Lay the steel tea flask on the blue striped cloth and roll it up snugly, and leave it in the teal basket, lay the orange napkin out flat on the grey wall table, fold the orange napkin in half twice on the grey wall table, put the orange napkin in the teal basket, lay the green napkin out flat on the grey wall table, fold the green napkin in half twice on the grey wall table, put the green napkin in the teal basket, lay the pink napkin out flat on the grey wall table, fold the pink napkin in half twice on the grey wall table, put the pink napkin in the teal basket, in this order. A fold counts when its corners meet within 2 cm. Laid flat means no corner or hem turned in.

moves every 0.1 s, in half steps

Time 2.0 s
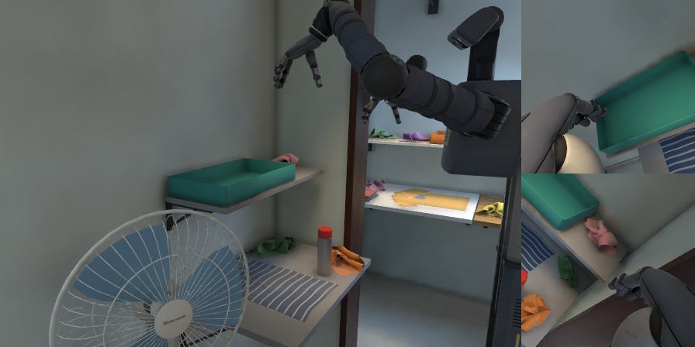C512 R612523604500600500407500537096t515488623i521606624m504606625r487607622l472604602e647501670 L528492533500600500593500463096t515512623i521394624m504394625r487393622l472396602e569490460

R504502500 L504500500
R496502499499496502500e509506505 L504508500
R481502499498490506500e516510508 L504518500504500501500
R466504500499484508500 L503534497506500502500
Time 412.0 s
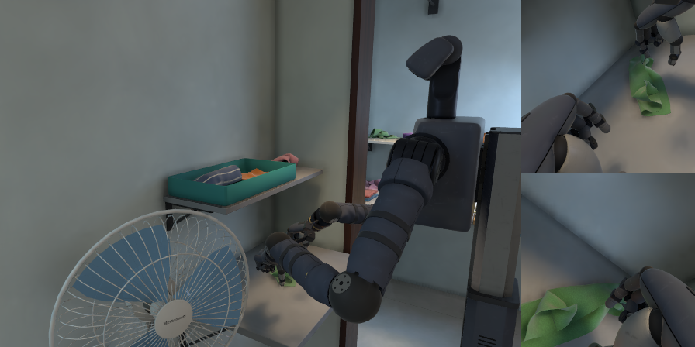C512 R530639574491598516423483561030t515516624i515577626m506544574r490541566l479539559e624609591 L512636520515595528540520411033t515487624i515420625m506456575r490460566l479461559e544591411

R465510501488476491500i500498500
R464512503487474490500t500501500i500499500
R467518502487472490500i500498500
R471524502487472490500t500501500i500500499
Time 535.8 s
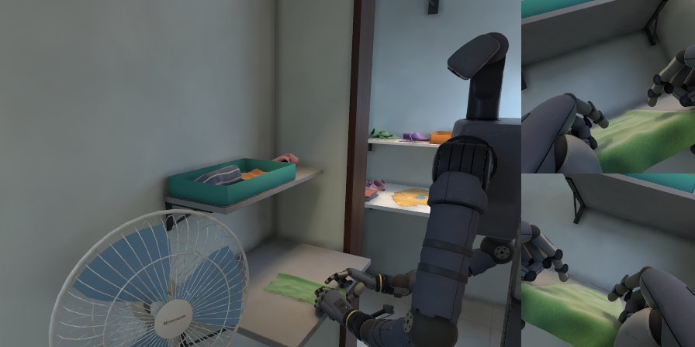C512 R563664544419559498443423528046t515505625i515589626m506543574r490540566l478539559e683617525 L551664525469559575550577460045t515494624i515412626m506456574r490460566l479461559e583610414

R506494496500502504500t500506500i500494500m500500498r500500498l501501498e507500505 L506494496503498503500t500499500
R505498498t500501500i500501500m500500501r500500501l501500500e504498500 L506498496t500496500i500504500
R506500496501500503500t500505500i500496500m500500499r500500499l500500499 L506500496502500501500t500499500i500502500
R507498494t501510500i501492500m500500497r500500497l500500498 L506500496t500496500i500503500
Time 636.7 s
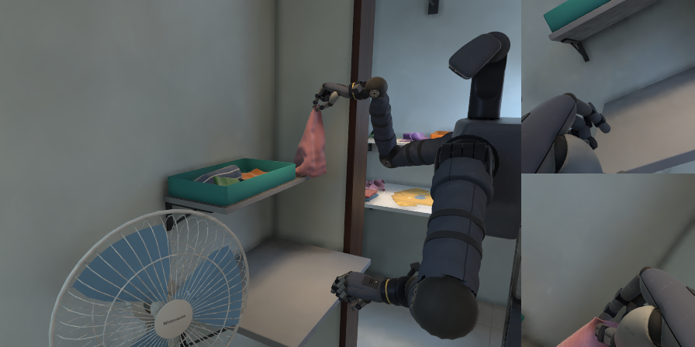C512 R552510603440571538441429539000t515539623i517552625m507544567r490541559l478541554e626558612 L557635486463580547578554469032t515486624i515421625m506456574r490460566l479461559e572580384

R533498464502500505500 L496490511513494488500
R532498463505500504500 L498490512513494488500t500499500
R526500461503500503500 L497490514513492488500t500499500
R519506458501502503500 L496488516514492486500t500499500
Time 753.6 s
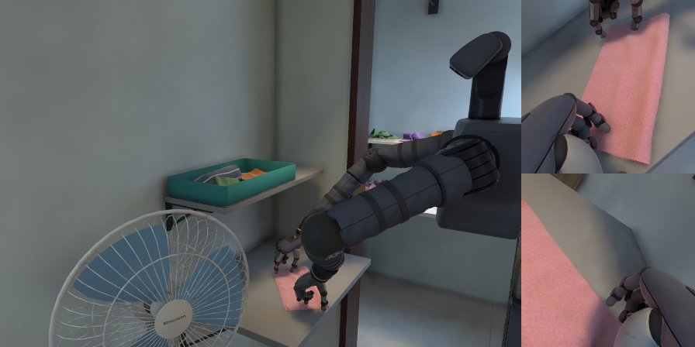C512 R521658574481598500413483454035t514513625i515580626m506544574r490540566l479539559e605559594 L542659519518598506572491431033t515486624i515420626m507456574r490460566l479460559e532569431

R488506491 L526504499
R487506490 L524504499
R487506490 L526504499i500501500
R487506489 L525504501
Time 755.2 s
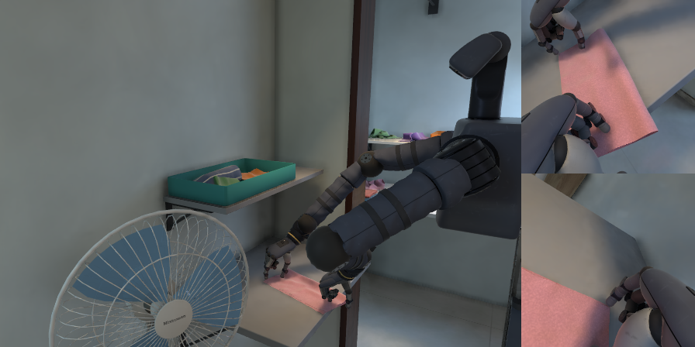C512 R512658564481598500413483454034t514513624i515580626m506544574r490540566l479539559e598561583 L562659522518598506572491431033t515486624i515420625m507456574r490460566l479460559e536578435

R493508480 L518502509
R493508478 L518504509
R493508480 L518504509
R495508479t504501500 L517504511
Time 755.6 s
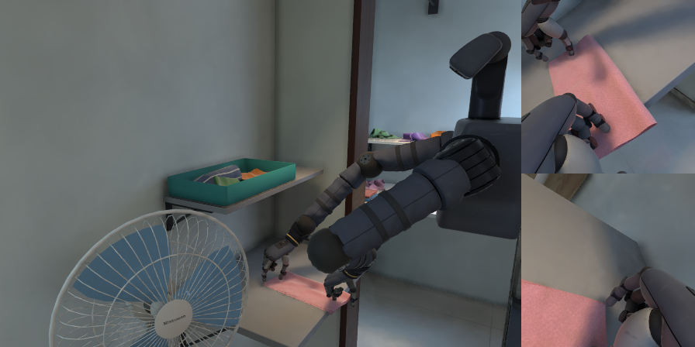C512 R510658560481598500413483454034t514513625i515580626m506544574r490540566l479539559e596561580 L565659524518598506572491431033t515486624i515420626m507456574r490460566l479460559e537580438

R497508480 L515502510
R496508483 L510504506
R498506489t504501500 L505504504
hold
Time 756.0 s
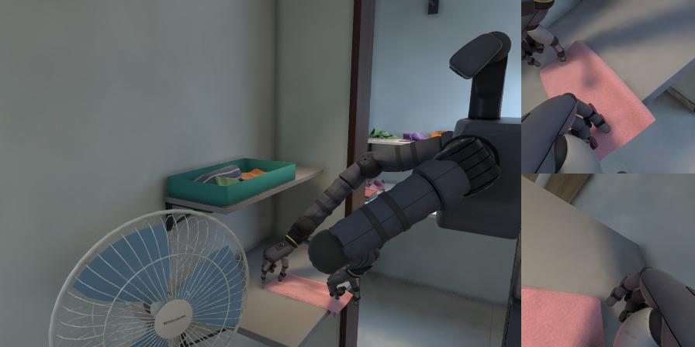C512 R510658557481598500413483454033t516514625i515580626m506544574r490540566l479539559e595561579 L568659526519598506572491431033t515486624i515421626m507456574r490460566l479460559e538582440

Li500499499
Rt502500500
hold
L499500502i500498500
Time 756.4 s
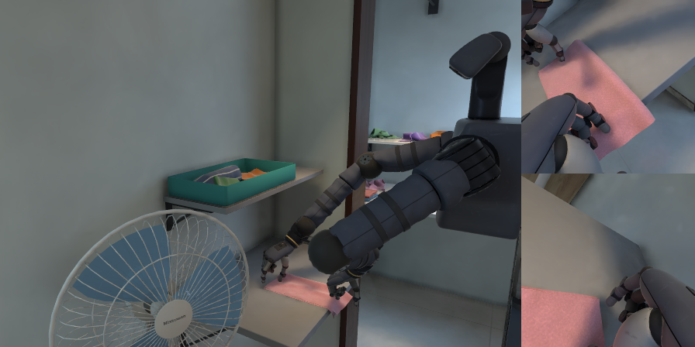C512 R510658557481598500413483454033t516514624i515580626m506544574r490540566l479539559e596561579 L568660526519598506572490431033t515486624i515421625m507456574r490460566l479460559e538582440

Rt501500500
hold
Rt501500500
hold
Rt501499500 Li500498500
Li500497501
R500504500t500499500 L500498500
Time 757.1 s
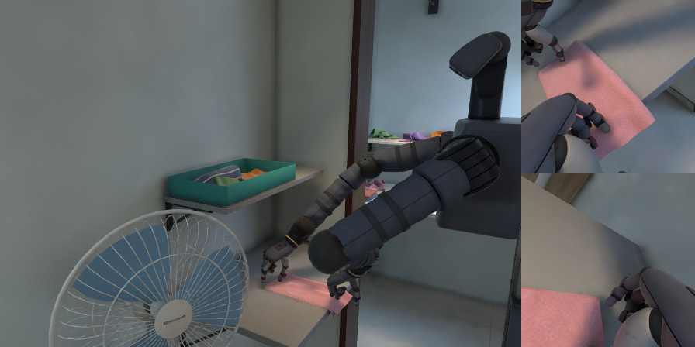C512 R510658557481598500413483454034t516514624i515580626m506544574r490540566l479539559e596561579 L568659526519598506572490431033t515486624i515420625m507456574r490460566l479460559e538582440

R500490500 L498486499
R504476500497502501500i500501500 L498478499t500501500i500497500
R517466500493510502500 L500480496507502503500i500500499
R535464499489518502500t499499500i500501500 L499484491512504507500t500502500
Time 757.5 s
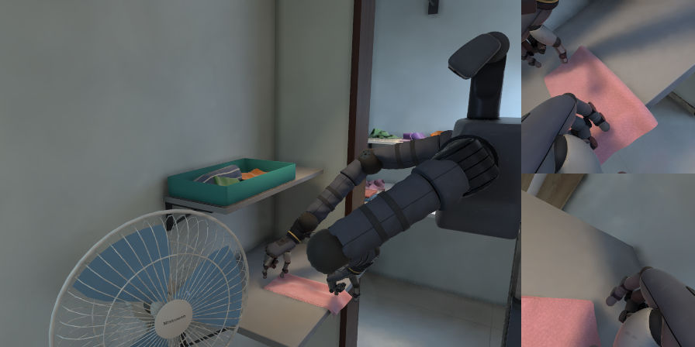C512 R512653557480598497411481459035t516513624i515581626m506544574r490540566l479539559e598559585 L567656525517598509571494430035t515487624i515418625m507456574r490460566l479460559e537581438

R553468495487520501500i500501500e578528586 L499490487512504509500i500501500
R565476493486518503500t499499500i500501500e589546575 L499496485512504509500
R569484493488518504500t500499500 L498498482512502509500
R571490493489518502500t500498500i500501500 L496500481512502507500t500501500i500499500
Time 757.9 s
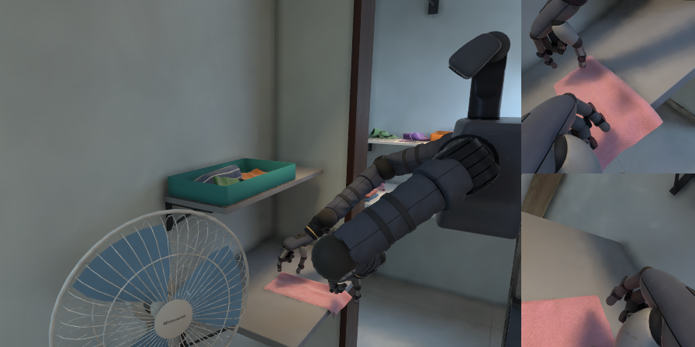C512 R526648555477597491406476475036t515512624i515582626m506544574r490540566l479539559e617568602 L566654522511598518569505428036t515488624i515418625m507456574r490460566l479460559e538581431

R573494490489518502500i500501500 L496500483512504507500
R572498485489516502500i500502500 L495500485512504509500t500502500i500498500e506498474
R572502481489516506500t500499500 L495502485512502509500
R573506477492516510500t500499500i500502500e591562499 L497502486514500508500
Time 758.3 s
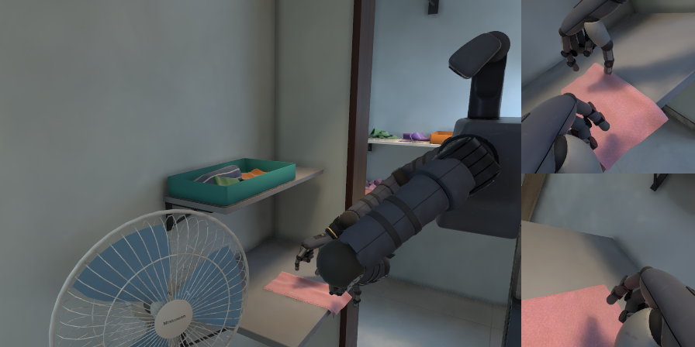C512 R542647552472595487405471489038t515510624i515584626m506544574r490540566l479539559e637580607 L565654519505596526567516428039t515490624i515416625m507456574r490460566l479460559e540581425

R574508475493514512500t500499500i500501500e587558491 L496504488514500508500i500499500
R571508472493512512500t500498500i500501500 L498504489513502510500t501502500i500499500
R571510472495512513500 L494506489513500510500
R571512472495512513500t500498500i500502500 L495506490512500507500t500502500i500498500
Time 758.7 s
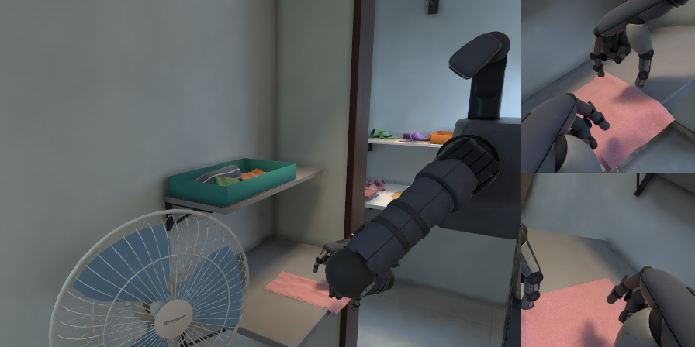C512 R557648547462591486408461500041t515509624i515585626m506544574r490540566l479539559e656592604 L564655517499593536565528430041t515491624i515415625m507456574r490460566l479460559e544583419

R569514471493512512500i500501500 L496508488512500507500
R570516469493512512500t500498500i500502500e582536461 L496510488513500510500t500502500i500498500
R570520469494514515500e583534453 L495512490517500511500
R561522470493516519500t500498500i500502500e583534442 L497512490519500512500t500502500i500498500
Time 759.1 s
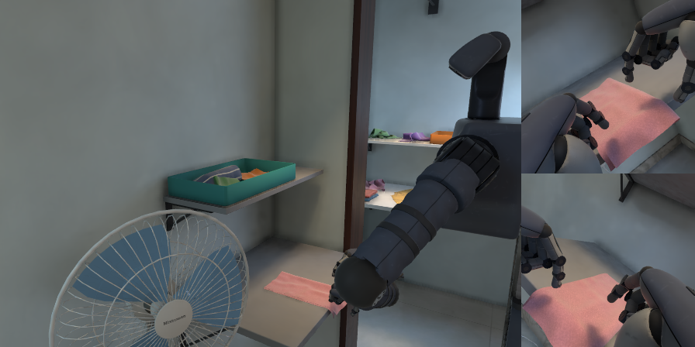C512 R572651541451586487413452512044t515507624i515587626m506544574r490540566l479539559e675600595 L563657515492588547562541433044t515493624i515413625m507456574r490460566l479460559e548586414

R543526478492518521500i500502500e568534436 L498516493521500512500
R522534487494518521500t500497500i500503500 L499518497522500515500t500503500i500497500
R507544492496514522500 L497522503522498515500
R500548494498512521500t500497500i500502500 L495522509522498515500t500503500i500498500
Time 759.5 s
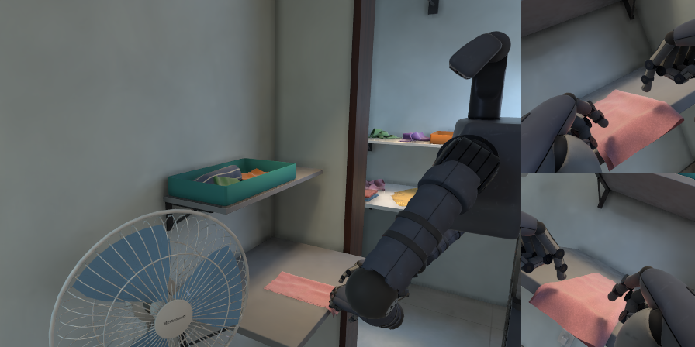C512 R576659539436576490424439524048t515504624i515590626m506544574r490540566l479539559e686607582 L562661515483578560557558442048t515496624i515410625m507456574r490460566l479460559e553591414

R497542492497510518500 L496520511518498514500
R497530492499506514500t500499500 L496514509513498510500t500501500i500499500
R497514497 L498506506
R498504499 L499502502502500501500
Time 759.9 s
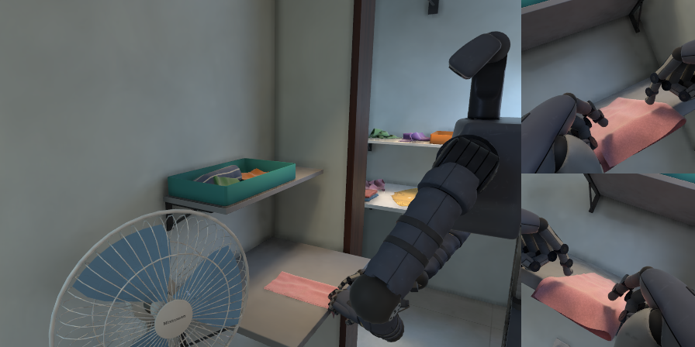C512 R575664538429570492431433527049t515503624i515590626m506544574r490540566l479539559e684610576 L561663517478571566554566447049t515497624i515409626m507456574r490460566l479460559e556596417

hold
hold
R494504504501502503500 L496504505503498503500
R488508508502502507500 L490510509507498505500
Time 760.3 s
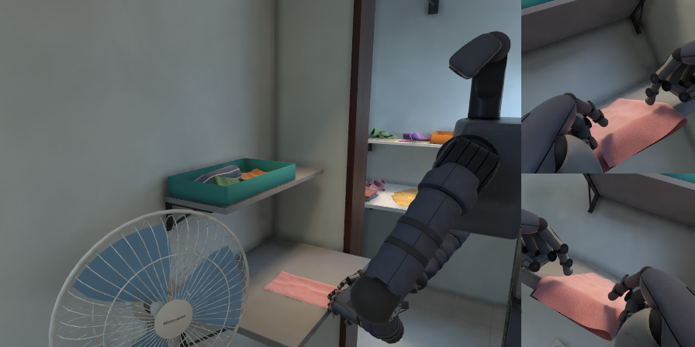C512 R574665538428569493432432528049t515503624i515590626m506544574r490540566l479539559e684611576 L560664518477570568554567449049t515497624i515409626m507456574r490460566l479460559e556596418

R484510509502502507500 L489514513509498505500
R484508509502502507500 L489512513509496505500
R484504509500502506500 L487506512507498505500
R483500511500502506500 L485502511505498504500e495502518
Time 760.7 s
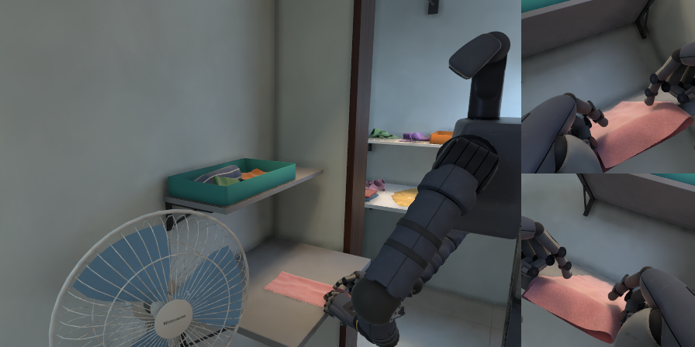C512 R570666541425565495436428528049t515503624i515590626m506544574r490540566l479539559e680612575 L557666521473565571552572454049t515497624i515409626m507456574r490460566l479460559e558599422

R481500510502502505500 L482498512503498503500
R480500512502502505500 L482500512503498503500
R480500512500502504500 L482498512505498504500
R483498511500502504500 L482498512505500504500
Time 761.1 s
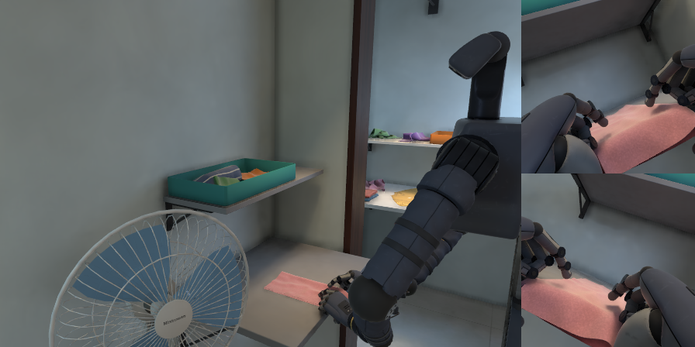C512 R566666543422562496439426528049t515503624i515590626m506544574r490540566l479539559e676613575 L553665524470562573550575457049t515497624i515409626m507456574r490460566l479460559e557600425

R483498511500502506500 L482500512506500502500
R484498509500500506500t500501500 L483500511504498501500t500499500
R492496505500500504500t500506500i500495500m500500499r500500499l500500499 L493496506503498503500t500494500i500505500m500500499r500500499l500500499
R500494500502502505500t500509500i500492500m500500497r500500497l500500497 L502492501503498503500t500491500i500508500m500500497r500500497l500500497
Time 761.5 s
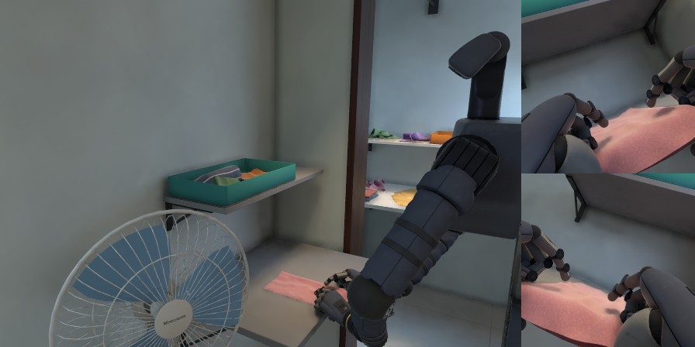C512 R563665545419559497443423529045t515506624i515587626m506544574r490540565l479539559e673613575 L551665526468559574549577460045t515494624i515412626m507456574r490460565l479460559e557600427

R506492496t501512500i501489500 L506490496504498501500t500488500i500511500
R507492494501502503500t499500500i500500499m500500501r500500501l500500501 L507490494504500501500t500499500i500501500m500500501r500500501l500501501
R506492496500502504500t500496500i500504500l500500502 L506494496504500501500t500504500i500496500l500500502
R507494494i500504500 L508496497t500503500i500496500l500500502
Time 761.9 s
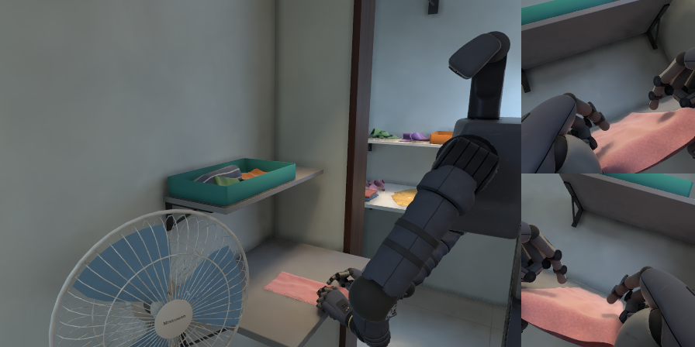C512 R564663544418557499445421529043t515507624i515585625m506544574r490540565l479539559e674613574 L552663525467557576549579462042t515493624i515415626m507456574r490460565l479461559e558601426

R510500495i500501500l500500501 L510498495502500501500
R510500495 L508500495
R508500495499500502500t500505500i500495500 L508500495t500495500i500504500m500500499
R507500494t500503500i500497500 L508500495502498501500t500497500i500503500m499500500
